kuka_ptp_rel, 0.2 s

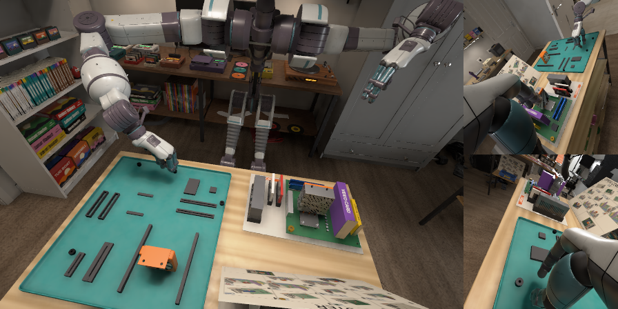R joints 106 75 -105 115 111 -44 -47, 545 -287 65, -8 3 -100, 30 95 1, 11, tips 22 36 153, 23 80 155, 9 54 93. L joints 121 119 -71 139 119 -74 -17, 331 429 385, 0 0 -100, -77 64 0, 119, tips 21 12 152, 34 -127 155, 9 -129 155. Torso joints 478. Base. Camera 1107 16 694, -74 -7 -67, -15 99 7

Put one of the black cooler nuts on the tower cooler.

R: PTP_REL {A1 -1.26, A2 0.20, A3 -0.59, A4 1.41, A5 -1.92, A6 1.83, A7 1.09}
